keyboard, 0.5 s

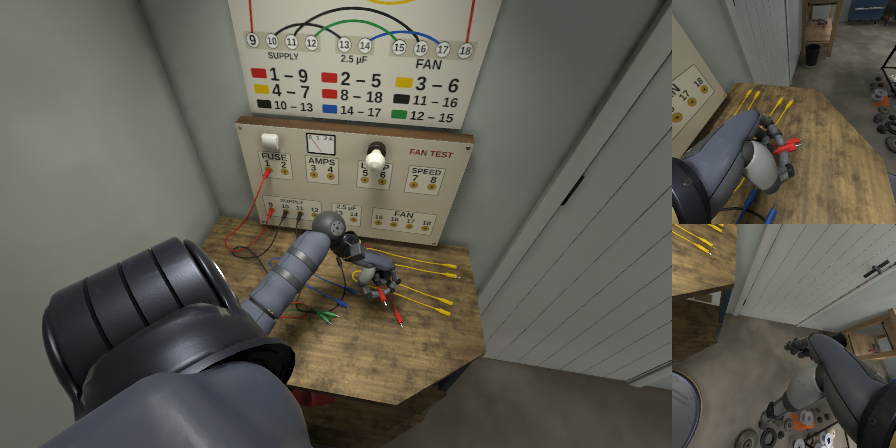R 361 568 -24, -7 99 -13, 68 14 72, 96, tips 15 -12 123, 21 106 124, 4 106 125, -13 107 122, -28 104 102. L 108 637 375, 11 87 -48, -93 -8 -36, 2, tips 17 -34 106, 18 -58 108, 7 -44 64, -10 -41 58, -21 -41 52. Base. Head 49 46. Camera 729, 0 72 70, 100 0 0

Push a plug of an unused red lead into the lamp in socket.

L> a12 r2 w38 k7 q29 j8 x1
